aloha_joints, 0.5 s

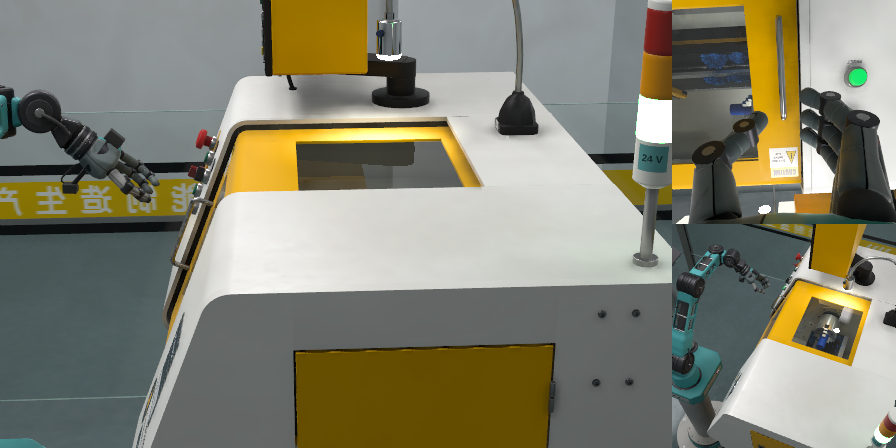R joints -88 30 70 77 40 -76, 282 475 1232, 74 2 -67, -3 100 0, 26, tips 0 -21 122, 19 19 123, 0 20 123, -19 20 123. Camera 529 -1418 1871, 5 94 -35, 100 -5 -1
[-1.532, 0.528, 1.225, 1.340, 0.707, -1.327, 0.25, 0.000, -0.021, 0.122, 0.019, 0.019, 0.123, 0.000, 0.020, 0.123, -0.019, 0.020, 0.123]

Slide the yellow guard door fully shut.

done
